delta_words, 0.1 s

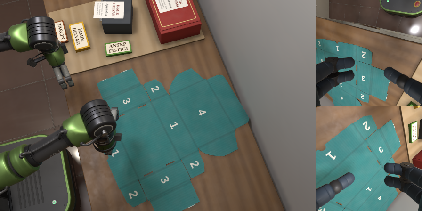R -143 1050 326, 4 87 50, 7 -50 86, 45, tips 0 -31 129, 12 30 131, -12 30 131. L -303 1062 489, 19 88 -43, -35 47 81, 45, tips 0 31 129, 12 -30 131, -12 -30 131. Base. Camera 1208, 0 94 35, 100 0 0

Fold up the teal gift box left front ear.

R left 1 tipaway 0 open 1t500500500i500500500m500500500 L right 0 tipaway 0 open 1t500500500i500500499m500500499 B528450538
